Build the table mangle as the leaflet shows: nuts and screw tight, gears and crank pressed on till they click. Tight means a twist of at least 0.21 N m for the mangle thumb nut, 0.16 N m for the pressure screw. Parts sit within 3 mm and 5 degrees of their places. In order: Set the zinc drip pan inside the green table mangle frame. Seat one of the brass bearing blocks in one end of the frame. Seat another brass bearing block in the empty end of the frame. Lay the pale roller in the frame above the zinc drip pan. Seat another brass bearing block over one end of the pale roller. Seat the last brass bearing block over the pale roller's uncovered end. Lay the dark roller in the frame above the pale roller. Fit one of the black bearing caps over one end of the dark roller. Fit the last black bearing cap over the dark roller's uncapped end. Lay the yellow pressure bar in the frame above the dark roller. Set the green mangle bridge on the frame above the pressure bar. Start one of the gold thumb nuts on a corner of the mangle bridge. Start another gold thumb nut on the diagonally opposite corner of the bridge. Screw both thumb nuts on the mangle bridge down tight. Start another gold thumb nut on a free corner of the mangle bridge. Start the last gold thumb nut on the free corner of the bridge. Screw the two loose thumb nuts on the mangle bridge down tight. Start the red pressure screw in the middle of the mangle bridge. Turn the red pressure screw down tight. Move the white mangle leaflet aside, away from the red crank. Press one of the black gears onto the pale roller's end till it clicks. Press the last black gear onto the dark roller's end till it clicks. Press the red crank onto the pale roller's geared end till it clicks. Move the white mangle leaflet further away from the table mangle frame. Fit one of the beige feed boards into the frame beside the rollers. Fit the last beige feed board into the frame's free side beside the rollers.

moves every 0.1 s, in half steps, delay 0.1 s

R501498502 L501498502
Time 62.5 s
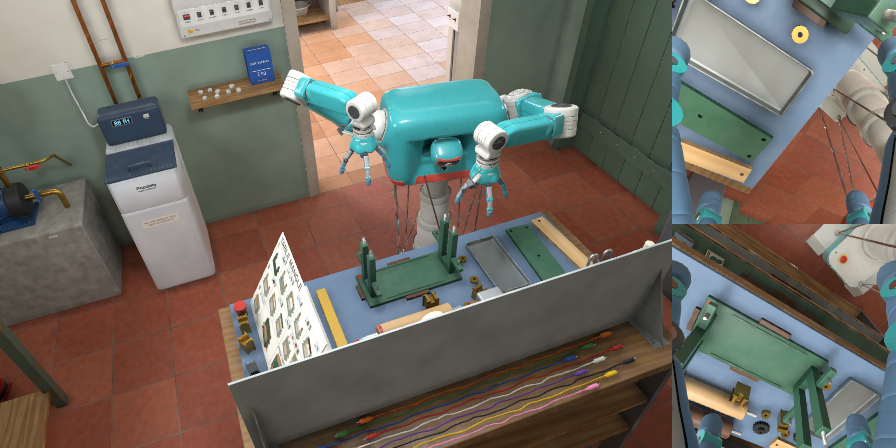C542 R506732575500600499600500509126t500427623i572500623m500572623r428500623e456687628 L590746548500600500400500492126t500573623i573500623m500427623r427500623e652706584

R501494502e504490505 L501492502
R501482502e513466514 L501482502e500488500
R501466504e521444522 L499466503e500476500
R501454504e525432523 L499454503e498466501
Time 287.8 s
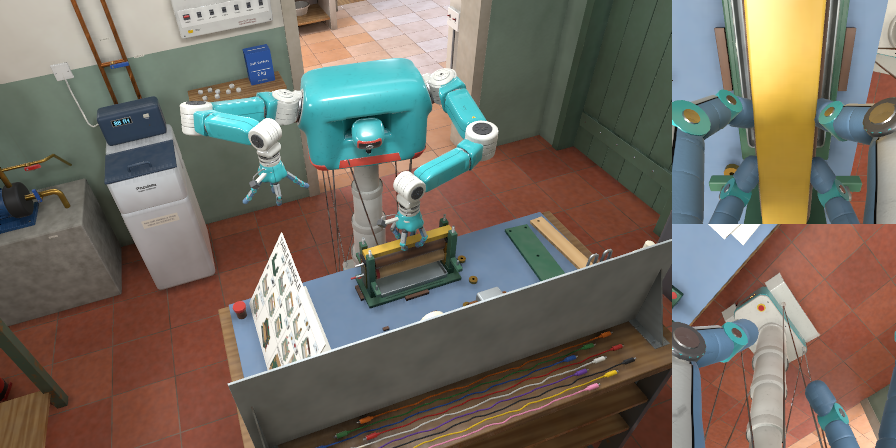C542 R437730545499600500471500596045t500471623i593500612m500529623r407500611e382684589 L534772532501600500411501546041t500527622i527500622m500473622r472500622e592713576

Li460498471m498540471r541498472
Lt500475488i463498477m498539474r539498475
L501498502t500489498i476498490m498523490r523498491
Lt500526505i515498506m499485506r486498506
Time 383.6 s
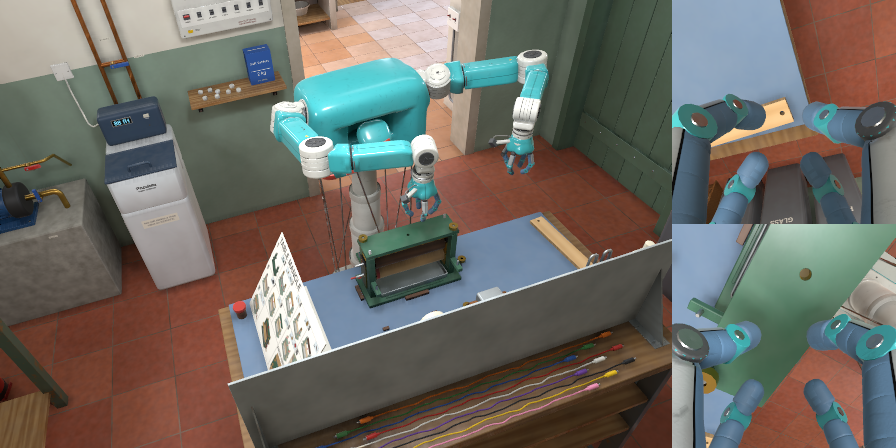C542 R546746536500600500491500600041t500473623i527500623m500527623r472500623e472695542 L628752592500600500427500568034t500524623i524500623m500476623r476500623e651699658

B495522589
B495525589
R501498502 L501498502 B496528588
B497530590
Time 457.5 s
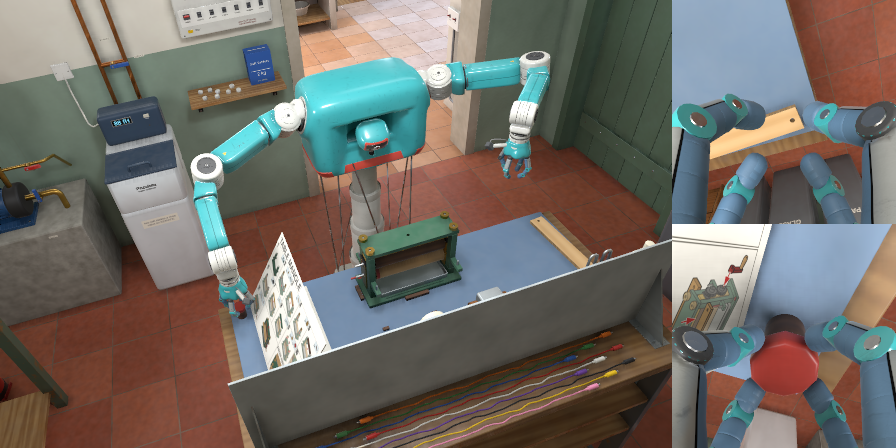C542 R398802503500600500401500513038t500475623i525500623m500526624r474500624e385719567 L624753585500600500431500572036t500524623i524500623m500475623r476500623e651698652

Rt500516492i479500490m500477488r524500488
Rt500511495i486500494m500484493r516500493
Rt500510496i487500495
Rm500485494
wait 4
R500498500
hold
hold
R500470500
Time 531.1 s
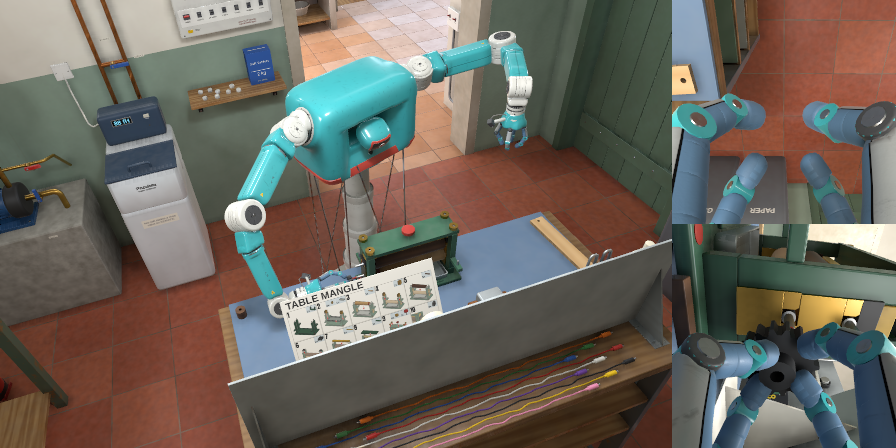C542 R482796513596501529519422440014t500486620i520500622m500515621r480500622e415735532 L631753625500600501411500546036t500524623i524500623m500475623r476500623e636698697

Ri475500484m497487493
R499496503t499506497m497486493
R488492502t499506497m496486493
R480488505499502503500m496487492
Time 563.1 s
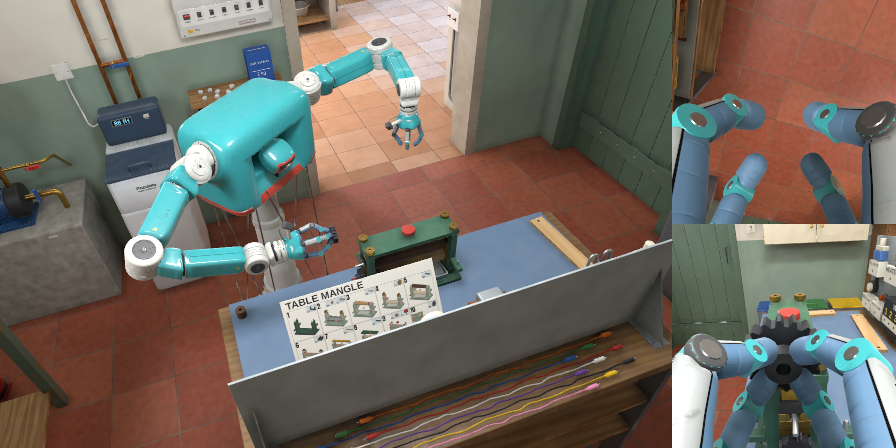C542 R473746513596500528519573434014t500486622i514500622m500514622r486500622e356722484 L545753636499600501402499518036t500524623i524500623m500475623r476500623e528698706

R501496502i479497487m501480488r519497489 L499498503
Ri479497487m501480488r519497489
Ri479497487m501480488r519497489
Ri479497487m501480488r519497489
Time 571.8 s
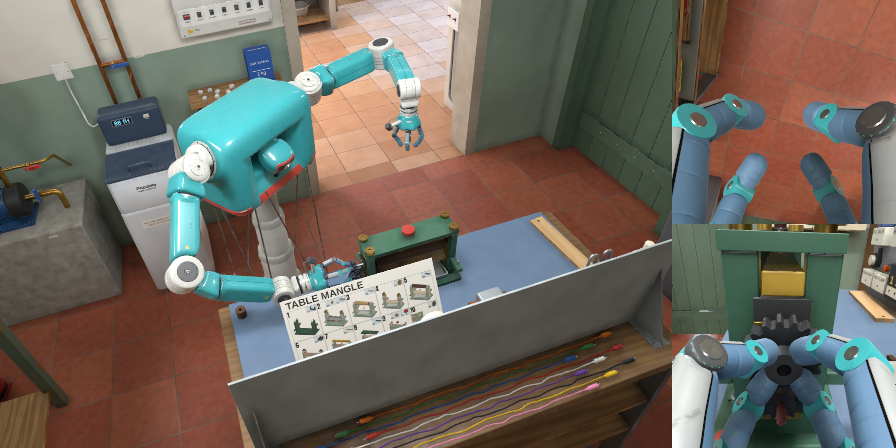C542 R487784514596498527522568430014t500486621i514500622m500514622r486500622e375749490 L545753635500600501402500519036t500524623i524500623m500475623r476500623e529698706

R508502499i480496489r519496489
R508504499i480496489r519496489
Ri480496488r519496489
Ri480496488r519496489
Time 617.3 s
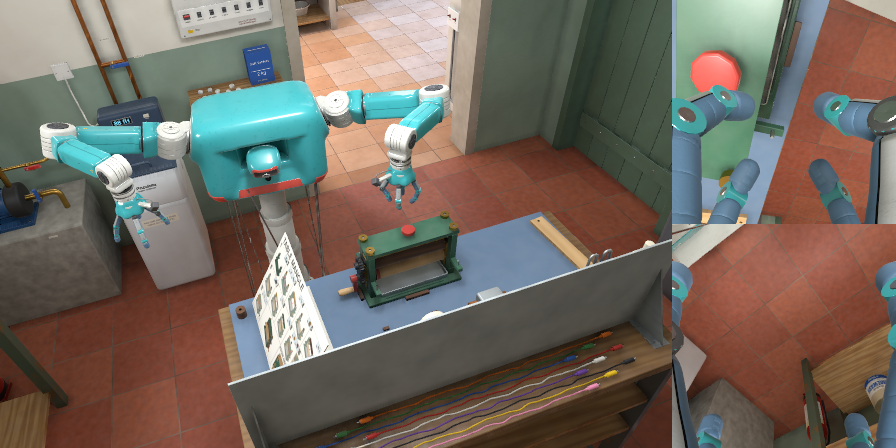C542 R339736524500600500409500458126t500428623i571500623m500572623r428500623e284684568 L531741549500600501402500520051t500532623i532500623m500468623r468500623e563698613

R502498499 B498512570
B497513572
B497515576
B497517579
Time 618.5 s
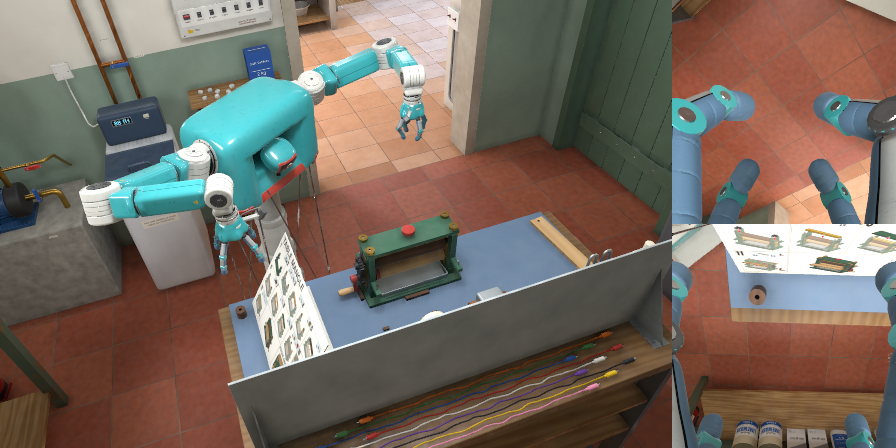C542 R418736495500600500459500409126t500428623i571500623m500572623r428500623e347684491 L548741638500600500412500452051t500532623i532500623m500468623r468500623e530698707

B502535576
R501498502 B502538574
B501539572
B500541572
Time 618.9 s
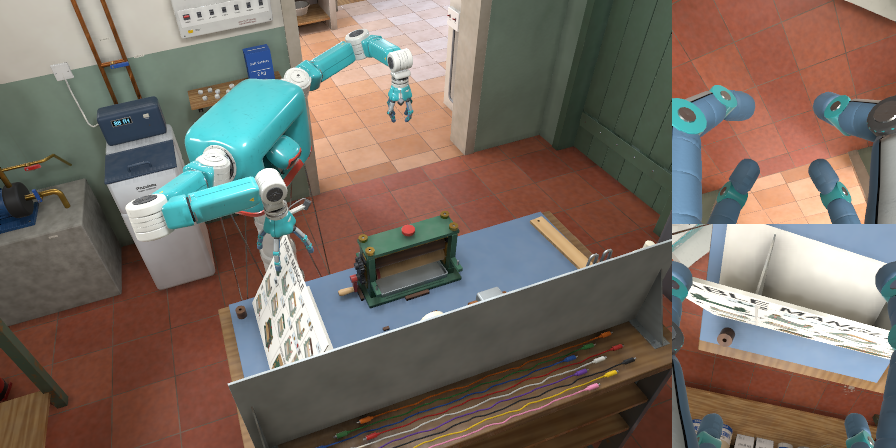C542 R449736497500600500482500402126t500428623i571500623m500572623r428500623e381684477 L540741668500600500427500432051t500532623i532500623m500468623r468500623e506698731

L497496499 B500543567
B500546562
B500548559
B499549554
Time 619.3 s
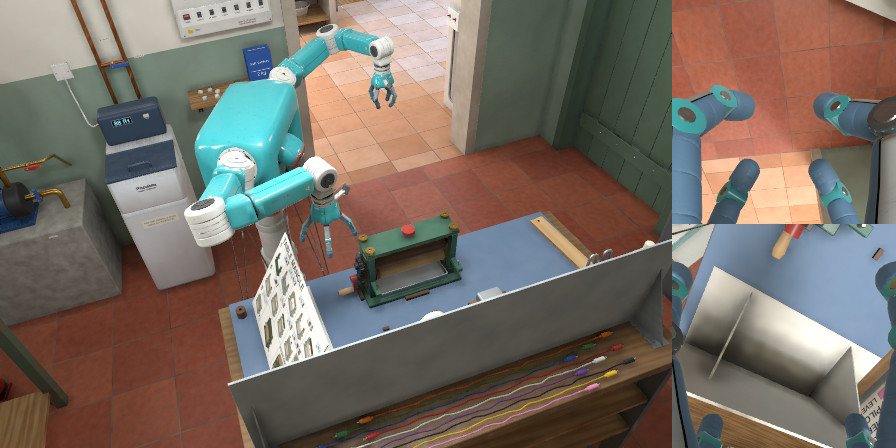C542 R479736507500600500507500400126t500428623i571500623m500572623r428500623e418684471 L525741694500600500445500416051t500532623i532500623m500468623r468500623e477698747

B499551546
B499554542
B498555540
L503500501 B498557535
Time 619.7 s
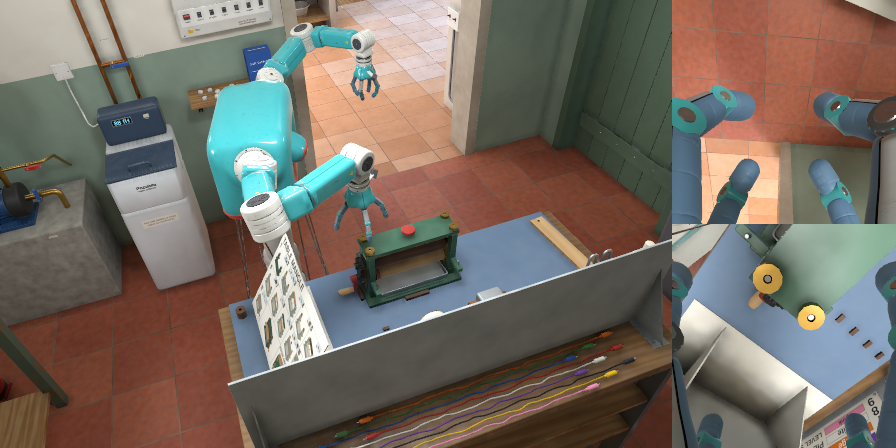C542 R501736520500600500526500404126t500428623i571500623m500572623r428500623e449684472 L510741713500600500463500407051t500532623i532500623m500468623r468500623e452698755

B497558533
R497498499 B497560528
B497561522
B496562522
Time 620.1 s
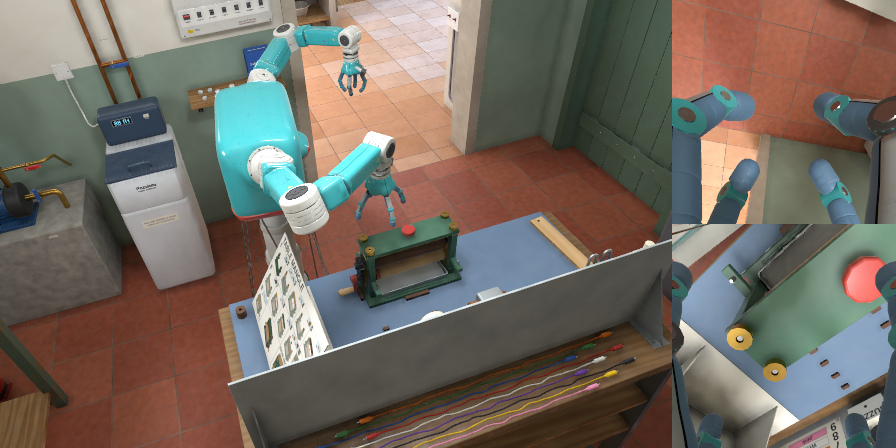C542 R515736531500600500539500408126t500428623i571500623m500572623r428500623e470684477 L498741723500600500476500403051t500532623i532500623m500468623r468500623e435698757

B496564510
B496565510
B495565514
L496496501 B495566507
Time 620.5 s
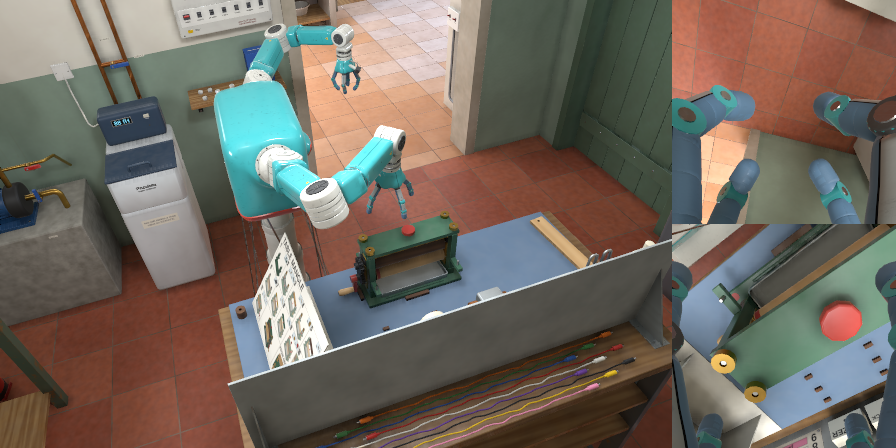C542 R522736538500600500545500411126t500428623i571500623m500572623r428500623e480684480 L492741728499600500483500402051t500532623i532500623m500468623r468500623e426698758

hold
R497498497 B499565514
B506565514
B516565492
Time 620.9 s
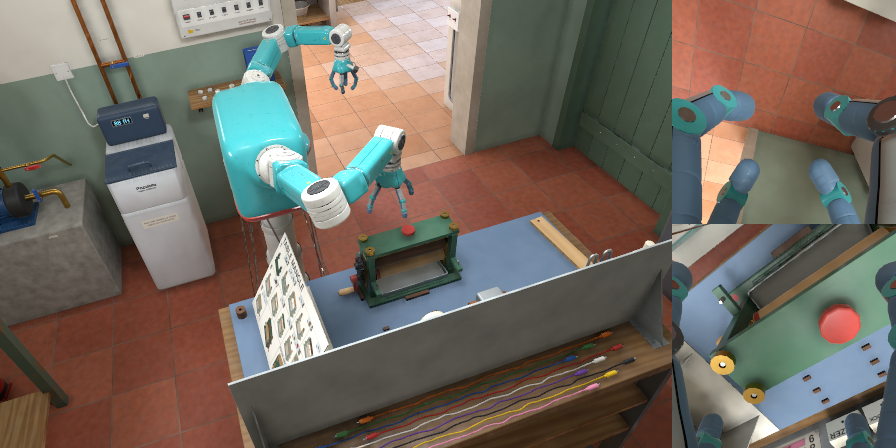C542 R523736540500600500548500412126t500428623i572500623m500572623r428500623e484684482 L488741730499600500486500401051t500532623i532500623m500468623r468500623e422698758

B524564477
L506498494 B530563477
L501496497 B536562477
B543561477
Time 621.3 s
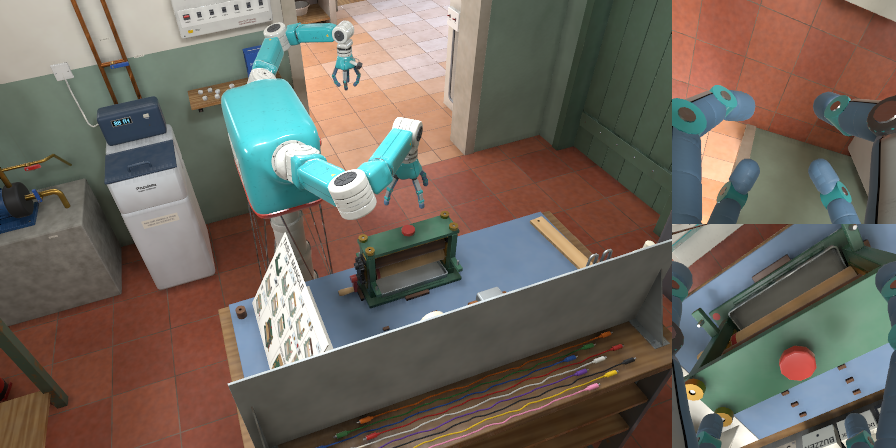C542 R536736547500600500550500414126t500428623i572500623m500572623r428500623e497684487 L495741735499600500488500401051t500532623i532500623m500468623r468500623e428698761

R501498502 B550560477
B556559477
B561558477
B565557477
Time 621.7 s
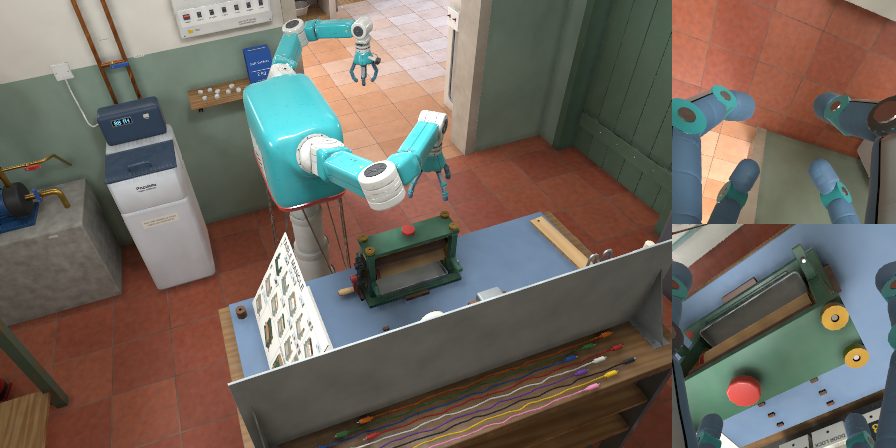C542 R555736553500600500550500413126t500428623i572500623m500572623r428500623e516684494 L515741742500600500488500401051t500532623i532500623m500468623r468500623e448698768

B568556477
B571555477
B573553477
B573552477
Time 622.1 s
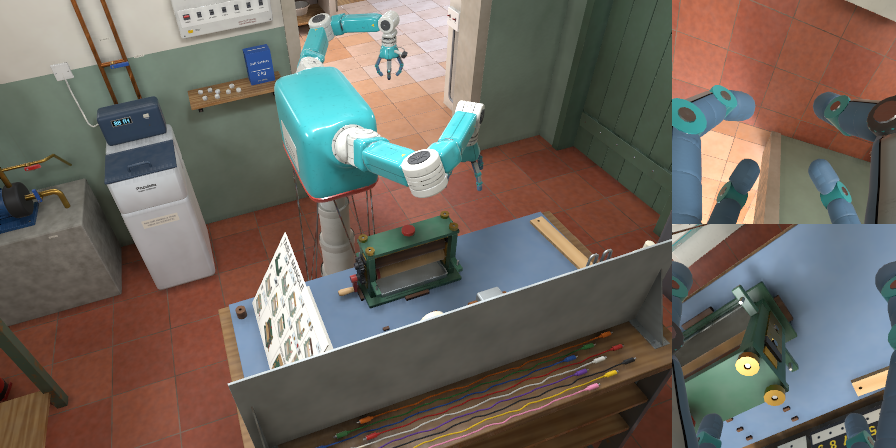C542 R582736563500600500550500413126t500428623i572500623m500572623r428500623e544684503 L542741751500600500488500401051t500532623i532500623m500468623r468500623e475698777

B573551477
B573550477
B571548477
L499498498 B569547477
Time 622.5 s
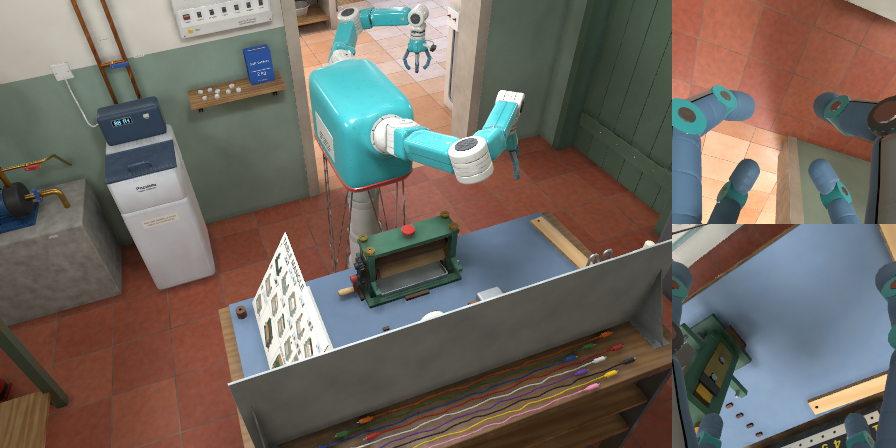C542 R612736573500600500550500413126t500428623i572500623m500572623r428500623e573684513 L572741762499600500488500401051t500532623i532500623m500468623r468500623e505698787

B565546477
B561545477
B557544477
B552543477
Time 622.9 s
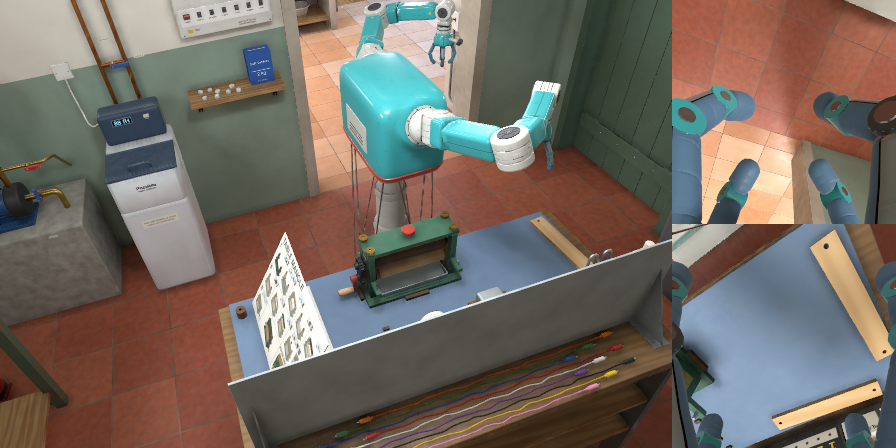C542 R639736582500600500550500414126t500428623i572500623m500572623r428500623e600684522 L599741771499600500488500401051t500532623i532500623m500468623r468500623e531698796

B546543477
B540542477
B533542477
R495496498 B526541477
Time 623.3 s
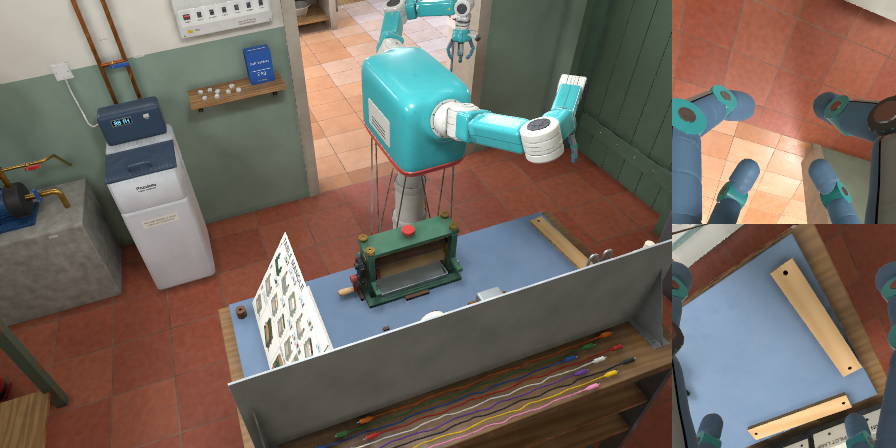C542 R658736589499600500550500414126t500428623i572500623m500572623r428500623e619684529 L618741777499600500488500401051t500532623i532500623m500468623r468500623e550698803

B519541477
B511541477
B504541474
B500541467
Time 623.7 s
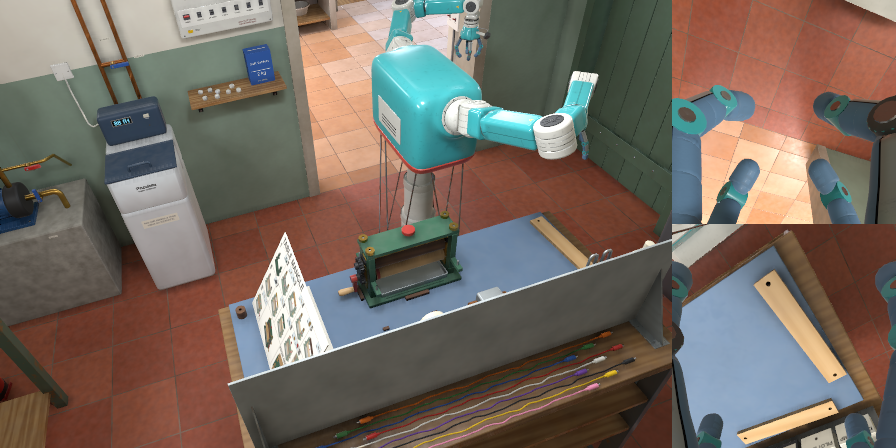C542 R665736591499600500550500413126t500428623i572500623m500572623r428500623e626684531 L626741780499600500488500401051t500532623i532500623m500468623r468500623e559698806

B498539469
L500498500 B498537468
R503500501 B499536454
R500498500500502500500 L502500499 B498536438
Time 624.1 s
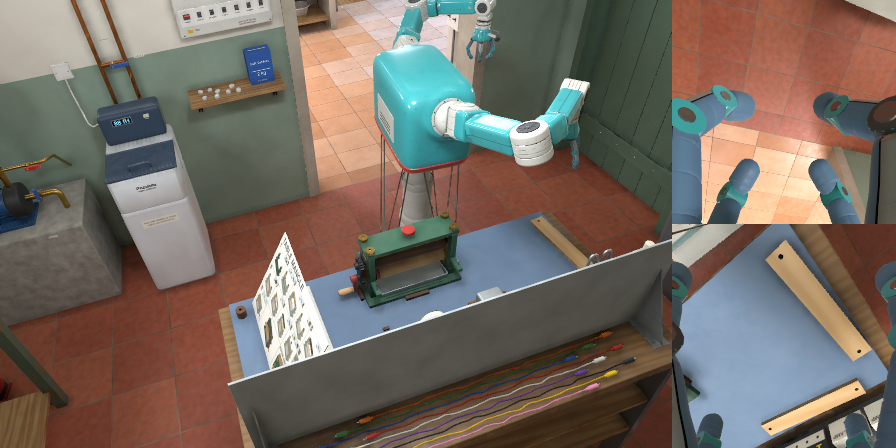C542 R655736580500600500539500408126t500428623i572500623m500572623r428500623e609684525 L637741772500600500476500403051t500532623i532500623m500468623r468500623e574698806

R497498497 L501498496 B497534432
L499496496 B496531446
B495529461
B496528467
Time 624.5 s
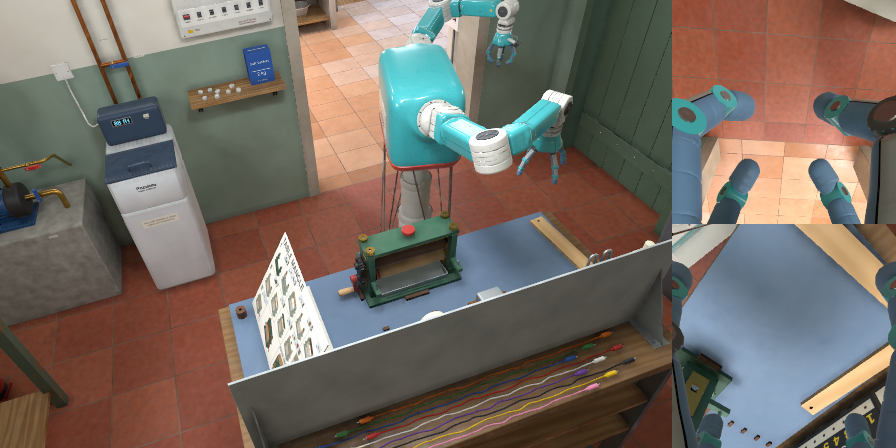C542 R637736565500600500521500402126t500428623i572500623m500572623r428500623e582684520 L655741757500600500459500409051t500532623i532500623m500468623r468500623e599698802

R502498499 L498498501 B496527481
hold
R496496501
hold
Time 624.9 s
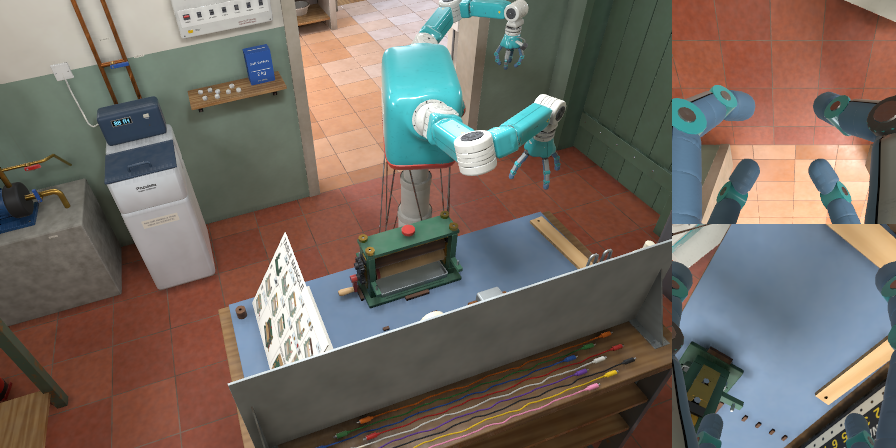C542 R631736561500600500515500401126t500428623i572500623m500572623r428500623e573684519 L660741752499600500454500411051t500532623i532500623m500468623r468500623e607698800

R501496502500498500500
R502498499
L498498501
hold
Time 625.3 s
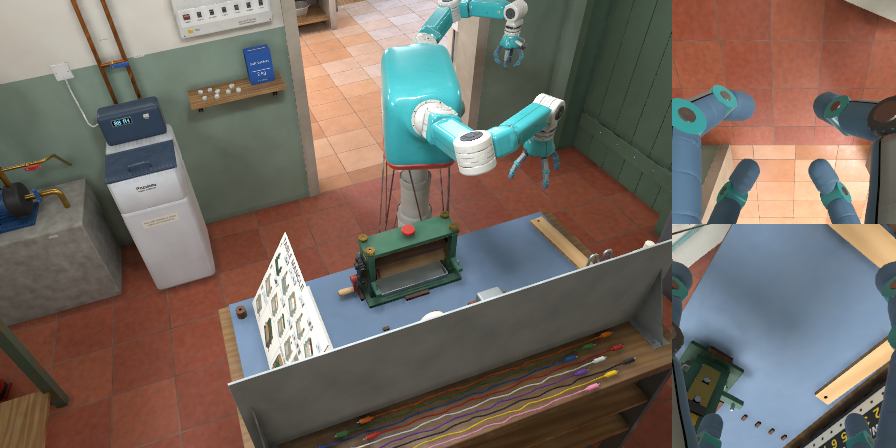C542 R631736561500600500516500401126t500428623i572500623m500572623r428500623e573684519 L660741752499600500454500411051t500532623i532500623m500468623r468500623e607698800

hold
hold
R502512480500506500500 B500500500
R504528458500512500500
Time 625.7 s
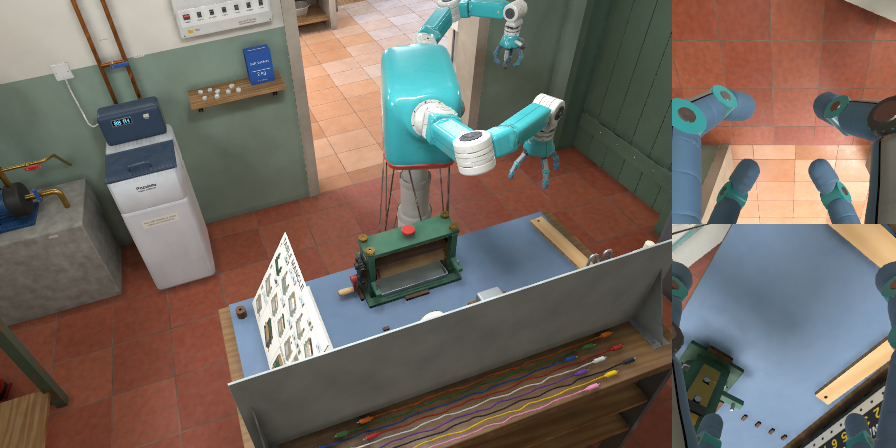C542 R631736561500600500516500401126t500428623i572500623m500572623r428500623e573684519 L660741752500600500454500411051t500532623i532500623m500468623r468500623e606698800

R511546435500520500500
R512556424500524500500 L494496502
R509560416499526498500
R511562411499526498500
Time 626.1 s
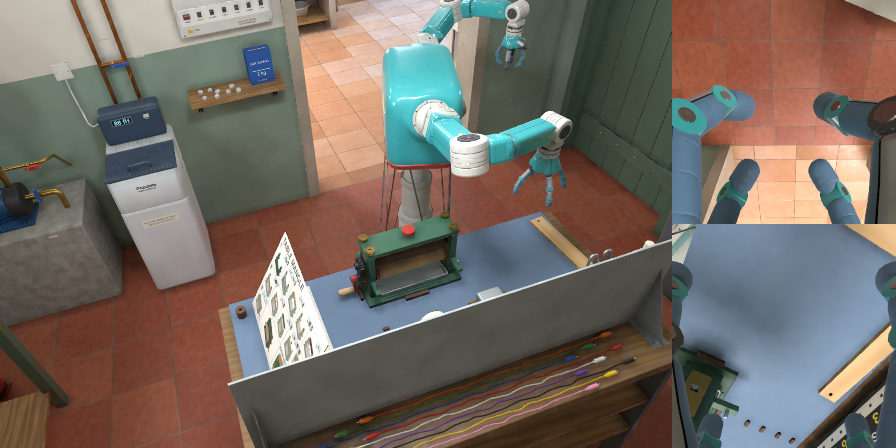C542 R633746549499600500503500400126t500428623i572500623m500572623r428500623e569685519 L661741752499600500453500412051t500532623i532500623m500468623r468500623e607698800

R513564409500526500500
R513566411500528500500
R511566409500528500500 L500498500
R507564411499528498500 L497498499
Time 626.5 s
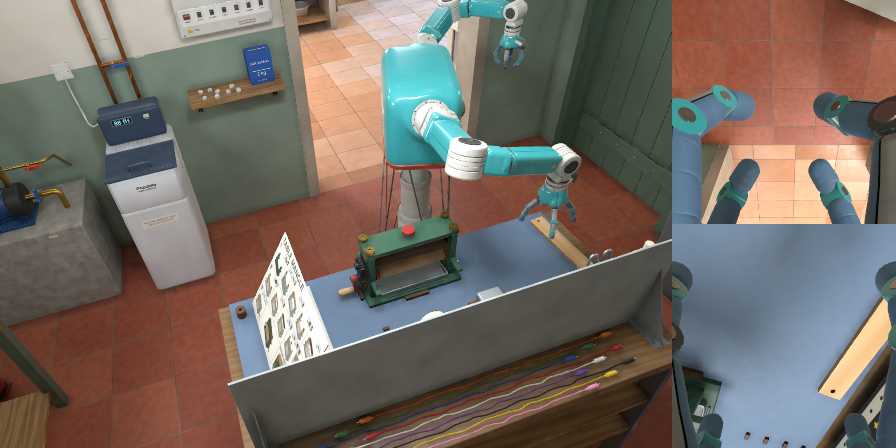C542 R636760529499600500483500402126t500428623i572500623m500572623r428500623e568687518 L660741752499600500454500411051t500532623i532500623m500468623r468500623e606698800

R508564408499528498500
R511564409500528500500
R512562413500526500500
R510558420497524499500
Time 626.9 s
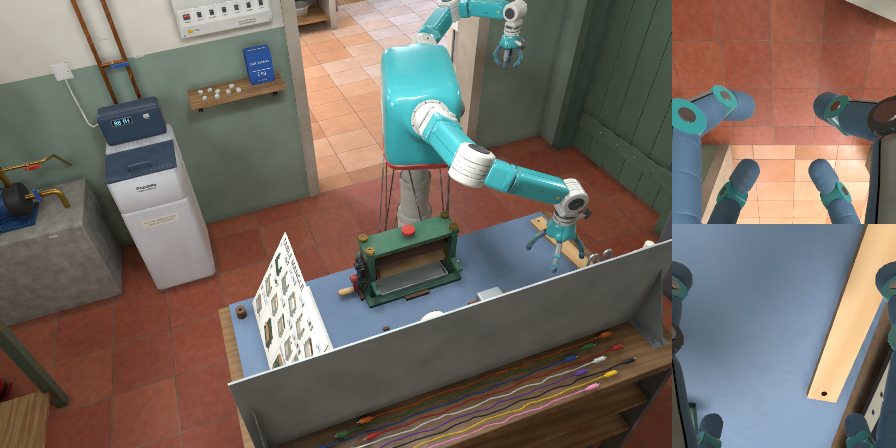C542 R638774510500600501462500407126t500428623i572500623m500572623r428500623e573693517 L660741752500600500454500411051t500532623i532500623m500468623r468500623e606698800

R508544438497520499500e532524501
R504530456500514500500
R503512478 L500496500
R497504492500502500500
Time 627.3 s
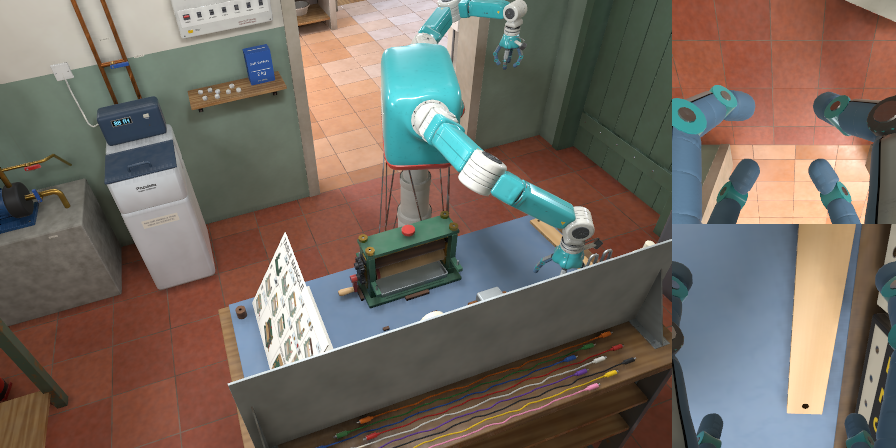C542 R640784496500600500449500414126t500428623i572500623m500572623r428500623e580698517 L660741752500600500454500411051t500532623i532500623m500468623r468500623e606698800

hold
hold
R497520497
R494542494498502501500
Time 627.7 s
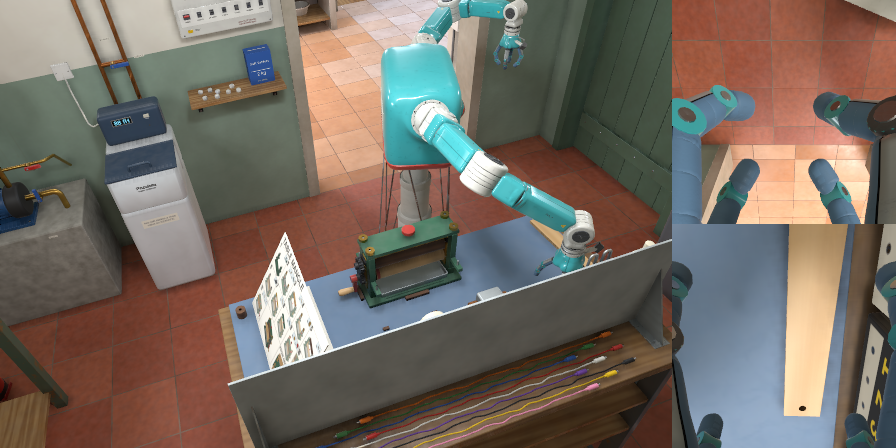C542 R639785495500600500448500414126t500428623i572500623m500572623r428500623e580699517 L660741752500600500454500411051t500532623i532500623m500468623r468500623e606698800

R494534496
hold
hold
hold
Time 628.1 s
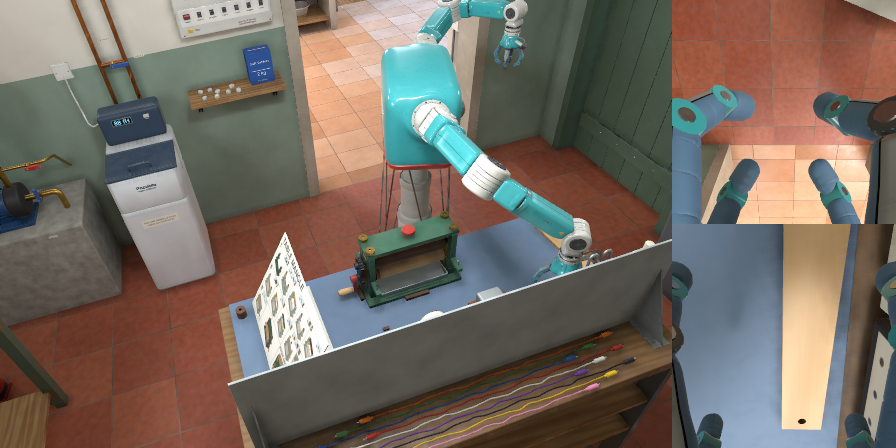C542 R639791494499600500448499415126t500428623i572500623m500572623r428500623e582702517 L660741752499600500454500411051t500532623i532500623m500468623r468500623e606698800

hold
hold
R499500498 L498498501
R497504499
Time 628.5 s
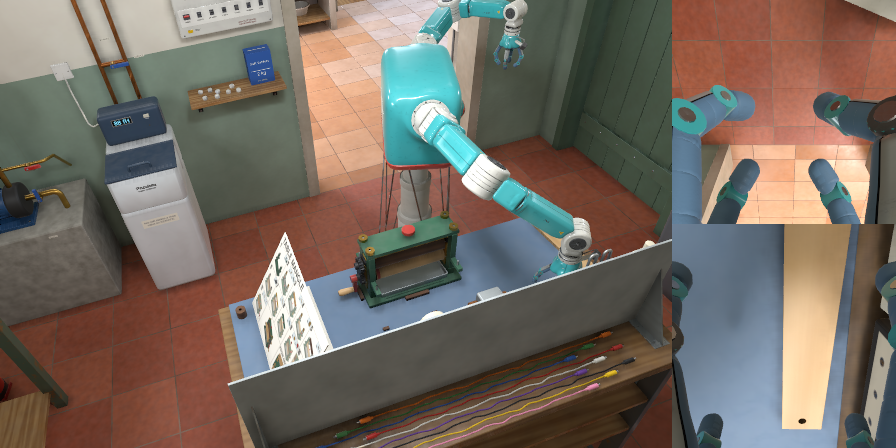C542 R639791494500600500448499415126t500428623i572500623m500572623r428500623e582702517 L660741752499600500454500411051t500532623i532500623m500468623r468500623e606698800

R497508499
R497510499
R497510499
R497508497
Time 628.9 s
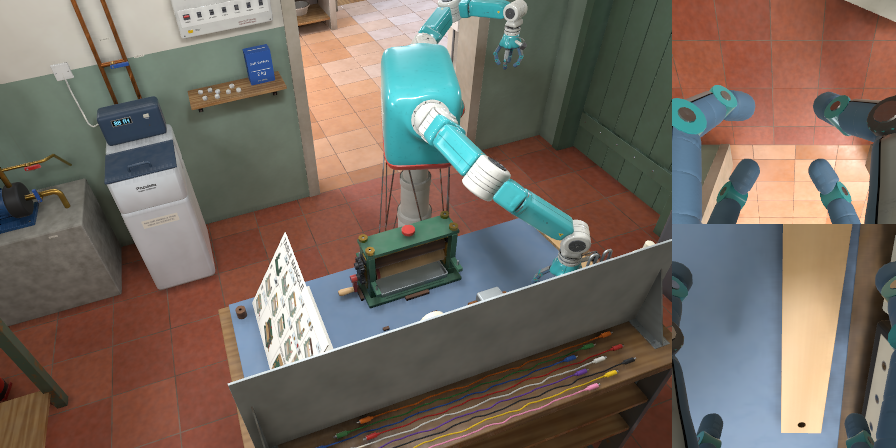C542 R639793493500600500448499415126t500428623i572500623m500572623r428500623e582703517 L660741752499600500454500411051t500532623i532500623m500468623r468500623e606698800

R497508497
R497508499
R497508499
R497510499
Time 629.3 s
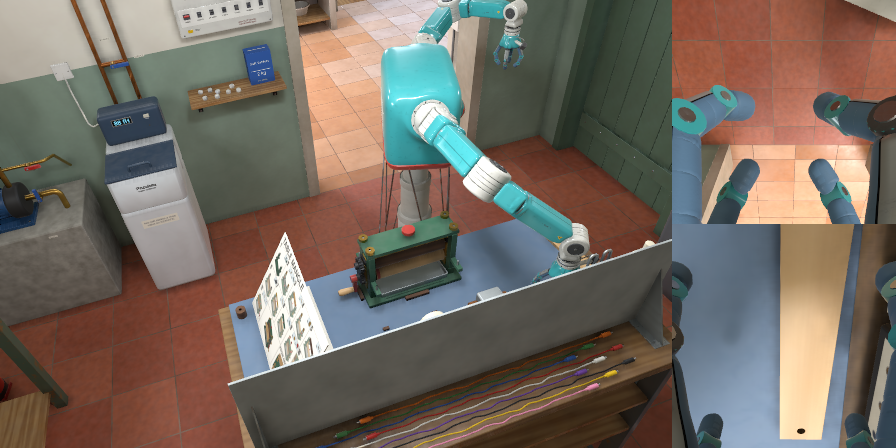C542 R638796493500600500448499415126t500428623i572500623m500572623r428500623e583704517 L660741752499600500454500411051t500532623i532500623m500468623r468500623e606698800

R496510499
R495508498
R497508497499502498500
R499508498
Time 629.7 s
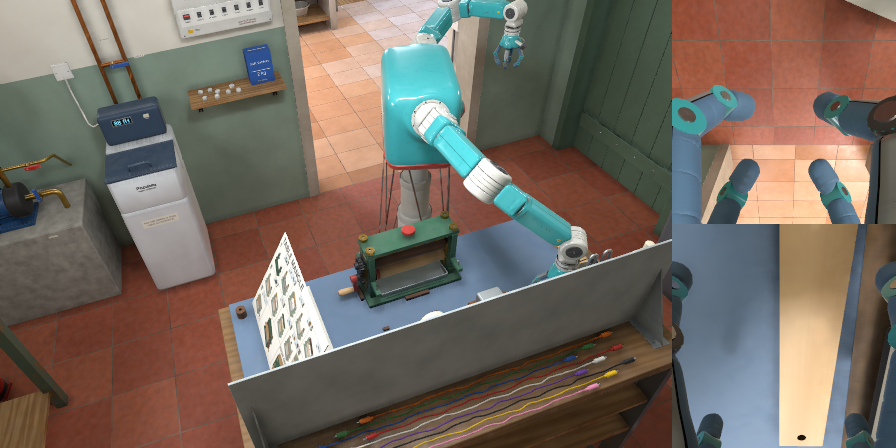C542 R638798492500600500448499415126t500428623i572500623m500572623r428500623e583706517 L660741752499600500454500411051t500532623i532500623m500468623r468500623e606698800

R497508499
R497508497
R497510497
R497510499
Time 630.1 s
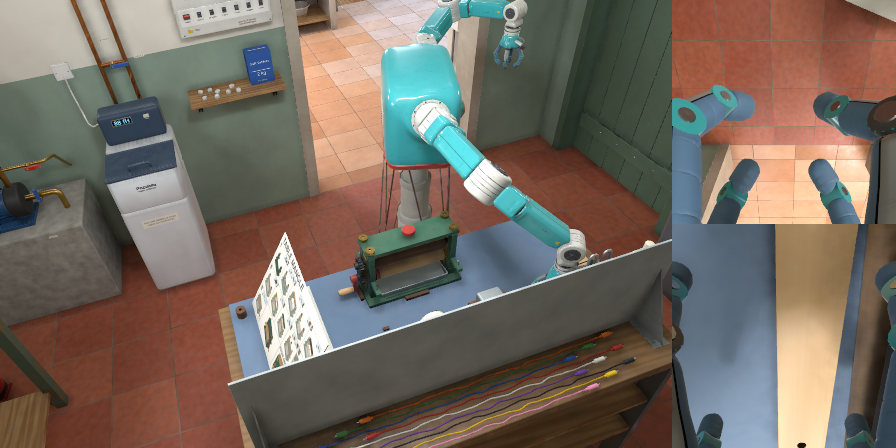C542 R638800492500600499447500415126t500428623i572500623m500572623r428500623e583707517 L660741752499600500454500411051t500532623i532500623m500468623r468500623e606698800

R498510501
R497508499
R497508499
R497508499
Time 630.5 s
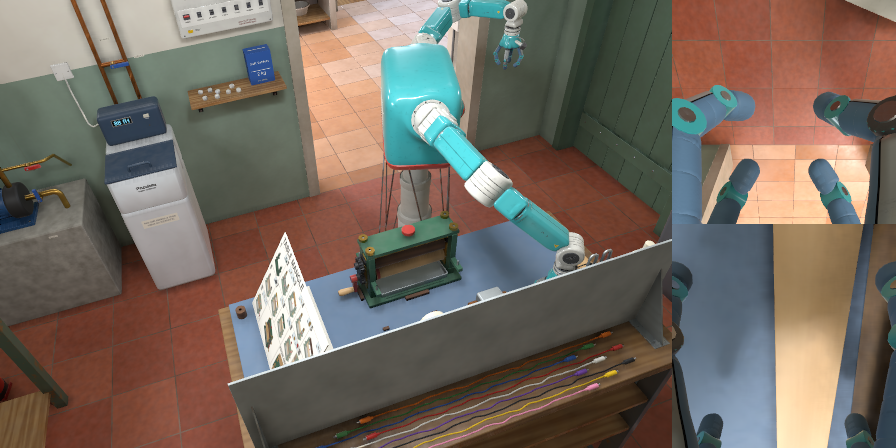C542 R637803492500600499447500415126t500428623i572500623m500572623r428500623e584708517 L660741752499600500454500411051t500532623i532500623m500468623r468500623e606698800

R497510499
R497510499
R497508499
R497508499
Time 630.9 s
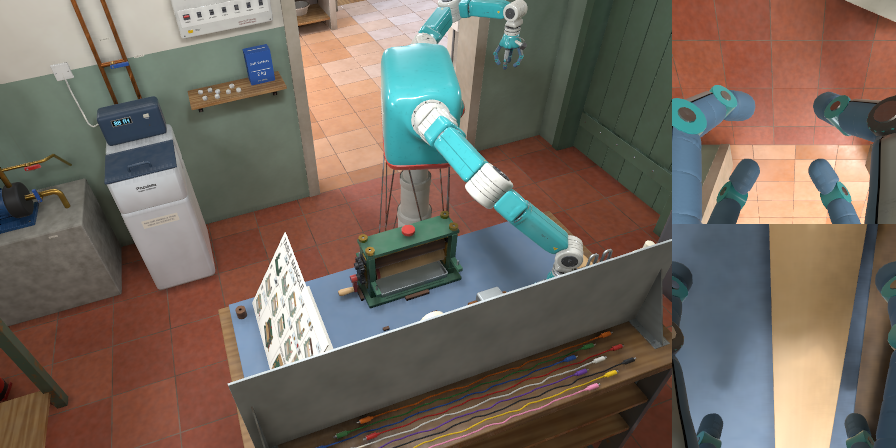C542 R637805491500600499447499415126t500428623i572500623m500572623r428500623e585710517 L660741752499600500454500411051t500532623i532500623m500468623r468500623e606698800

R497510499
R498510501
R500508500
R500508500
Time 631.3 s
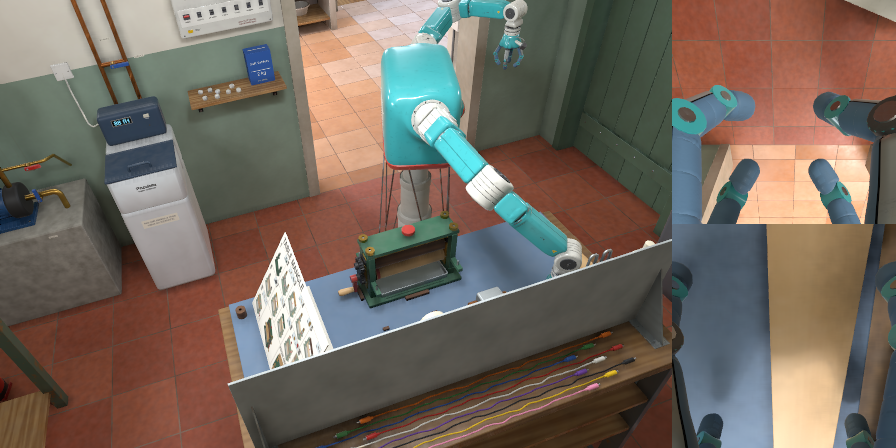C542 R637808491500600499447500415126t500428623i572500623m500572623r428500623e585712518 L660741752499600500454500411051t500532623i532500623m500468623r468500623e606698800

R498510501
R498510501
R497508499
hold
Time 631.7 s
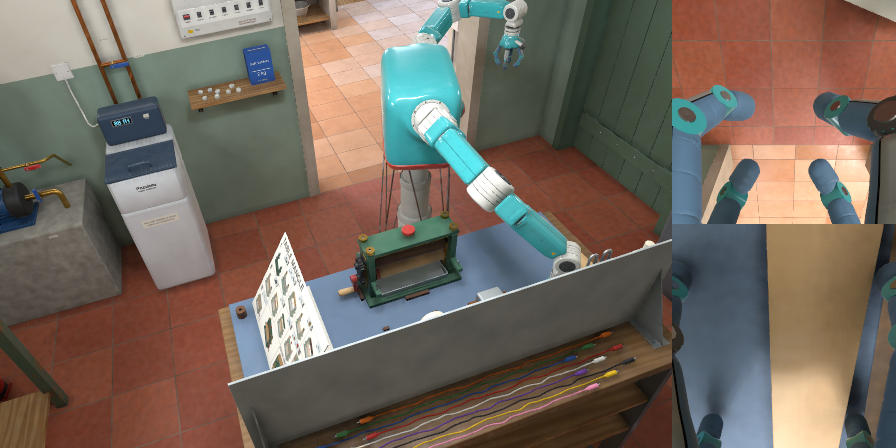C542 R637810491500600499447499415126t500428623i572500623m500572623r428500623e586714518 L660741752499600500454500411051t500532623i532500623m500468623r468500623e606698800

R500500500
hold
hold
Rt500503500i496500500m500496500r504500500
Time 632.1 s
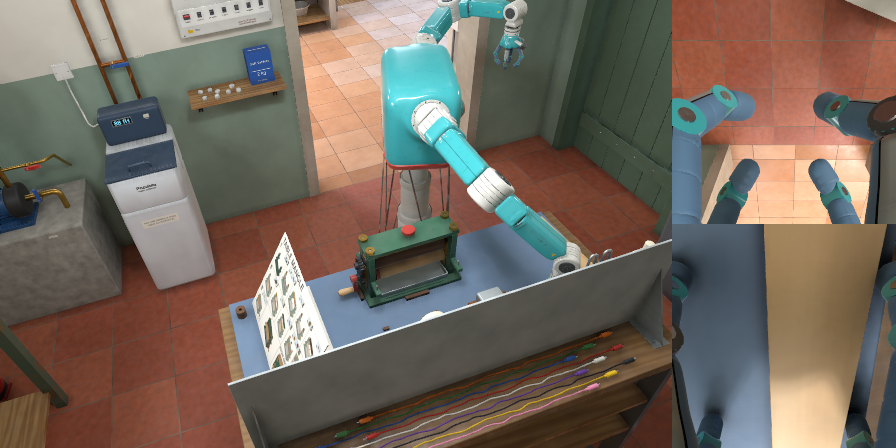C542 R637811491500600499447499415126t500428623i572500623m500572623r428500623e587714518 L660741752500600500454500411051t500532623i532500623m500468623r468500623e606698800

Rt500511500i488500500m500488500r513500500
Rt500511499i488500500m500488500
Rt500510499i495500500m500488500r513500500
Rt500507499i505500500m500488500r513500500
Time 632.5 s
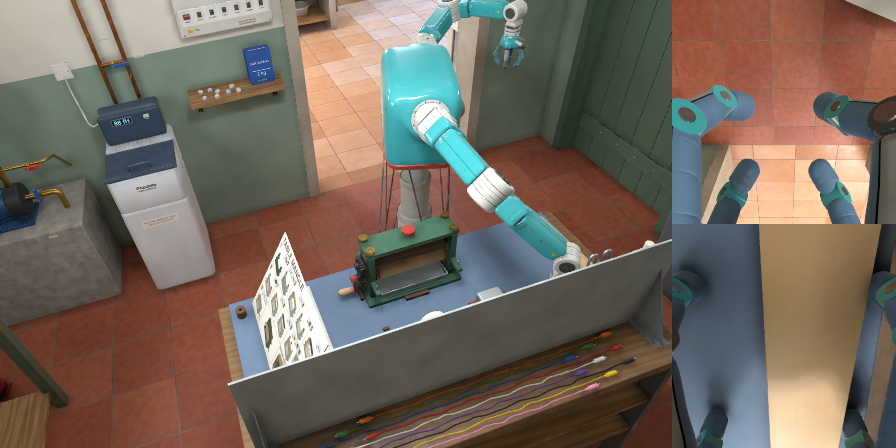C542 R637811491500600499447499415113t500437624i563500623m500564623r436500623e587714518 L660741752500600500454500411051t500532623i532500623m500468623r468500623e606698800

Rt500506500m500488500r512500500
Rt500505500m500499500r507500501
Rt500505501r507500501
Ri499500500m500499500r502500500
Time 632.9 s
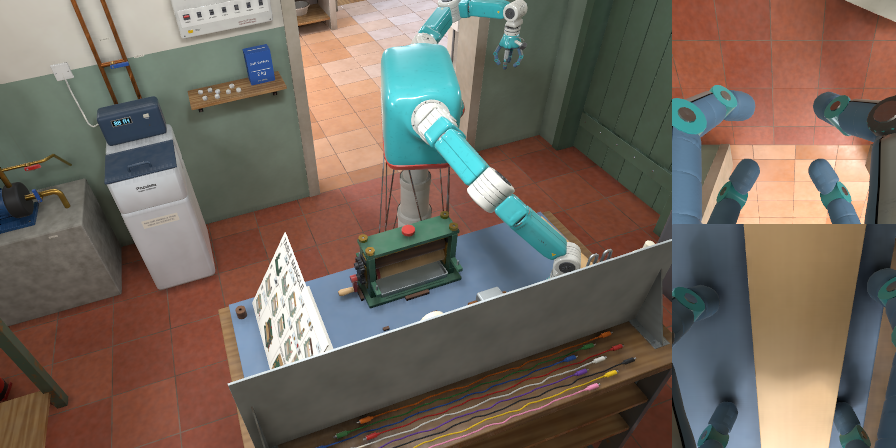C542 R637811491500600499447499415097t500445623i567500623m500555623r446500622e587714518 L660741752500600500454500411051t500532623i532500623m500468623r468500623e606698800

Rt500503501i484500503m500483500r516500500
Rt500517499i462500501m500462495r536500494
Rt500532494i443500491m500446483r553500482
Rt500533491i444500484m500451478r547500478
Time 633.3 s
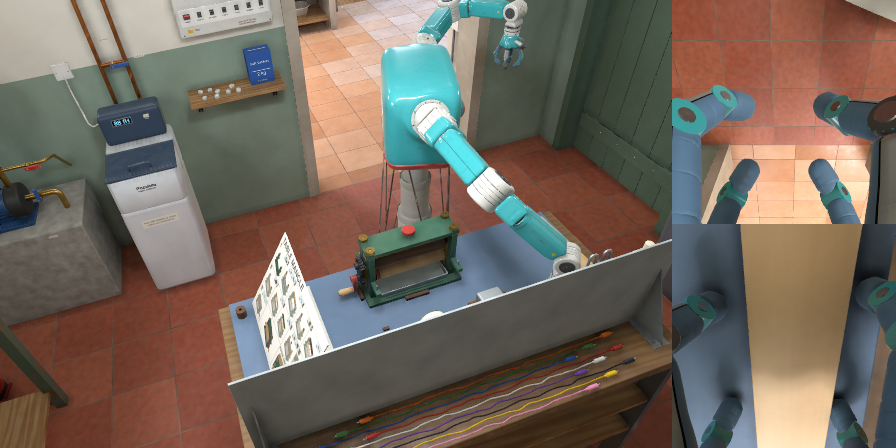C542 R637811491500600499447499415080t500452624i556500625m500545623r457500623e587714518 L660741752500600500454500411051t500532623i532500623m500468623r468500623e606698800

Rt500520494i460500488m500458482r540500482
Rt500511497i473500494m500467489r532500489
Rt500503500i484500499m500477495r522500495
Rt500497500i493500500m500485497r515500497
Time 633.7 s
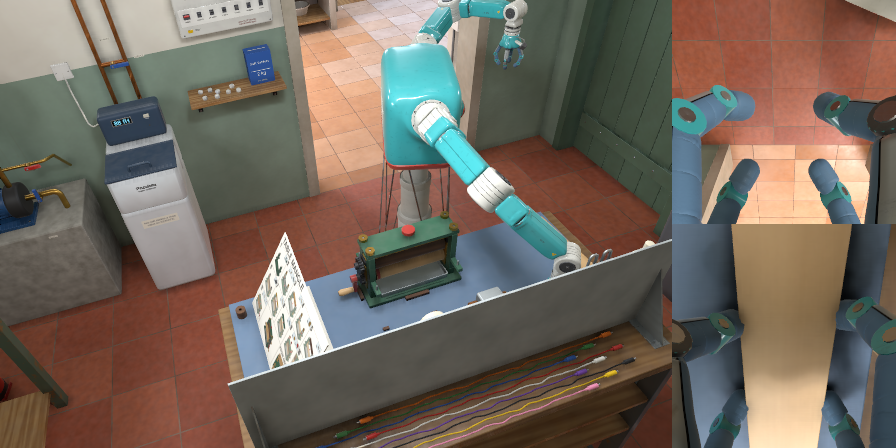C542 R637811491501600499447500415065t500462623i544500625m500541623r461500622e586714518 L660741752499600500454500411051t500532623i532500623m500468623r468500623e606698800

Rt500503500i485500499m499477495r522500495
Rt500511497i475500495m499468490r531500489
Rt500522494i461500489m499458482r542500481
Ri461500488m499458481r542500480
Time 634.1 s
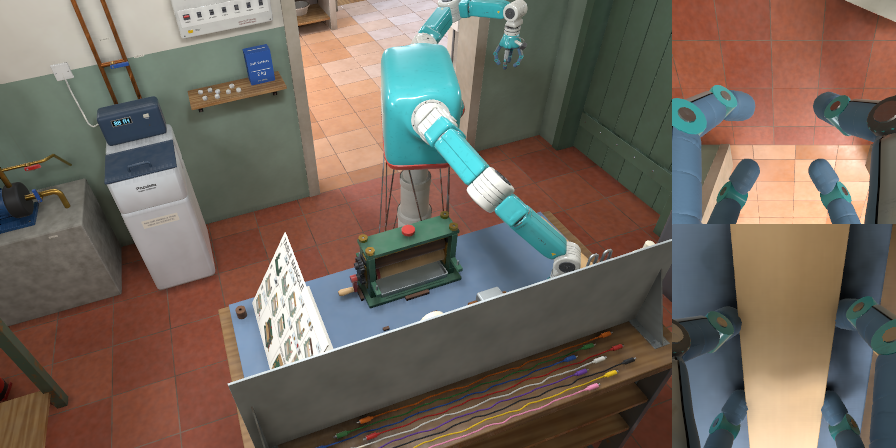C542 R637811491501600499447500415067t500461623i544500626m500541623r460500623e586714518 L660741752500600500454500411051t500532623i532500623m500468623r468500623e606698800

Rt500517495i466500491m499461484r538500484
Rt500512497i472501494m499466488r533500488
R492490503t500507499i480501497m499473492r526501492
R492464503t500505499i483501498m498475493r524501493
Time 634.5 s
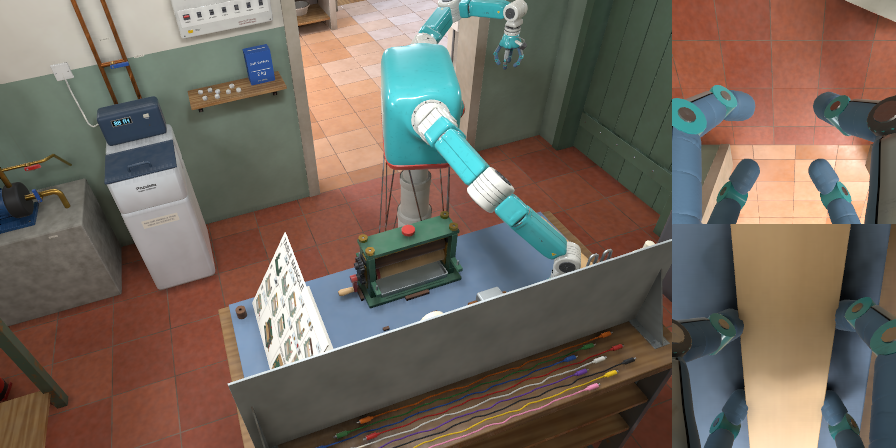C542 R637811491501600499447500415065t500462623i543500625m500541623r461500622e586714518 L660741752499600500454500411051t500532623i532500623m500468623r468500623e606698800

R499430503t500505499i485501498m498476494r523501494
R499400509i485501498m498476494r523501494
R501388521500498500500t500507499i483501498m498474493r526501493
R506394540502490499500t500508498i481501497m498473492r527501491
